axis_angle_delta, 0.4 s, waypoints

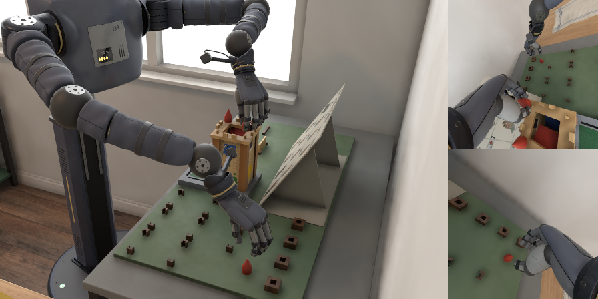R 746 -127 103, 0 0 -100, 96 27 0, 34, tips 15 22 125, 21 71 125, 4 72 125, -12 72 122, -28 73 109. L 540 116 249, 0 0 -100, -87 49 0, 17, tips 15 -31 124, 21 -63 125, 4 -64 125, -13 -58 122, -28 -60 109. Base. Camera 1214 -785 784, -56 68 -48, 76 65 2

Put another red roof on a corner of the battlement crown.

right position: 0.0 0.0 0.0; gripper: 3.4; thumb: 0.0 0.0 0.0; index: 0.1 -0.1 0.0; middle: 0.0 0.0 0.0; ring: 0.0 0.0 0.0; little: 0.0 0.0 0.0
left position: -0.2 0.0 -1.3; rotation: -0.21 -0.98 -0.01 0.7; gripper: 0.2; thumb: 0.1 -0.8 -0.2; index: -0.1 0.7 -0.2; middle: 0.0 0.1 0.0; ring: 0.0 -0.1 0.0
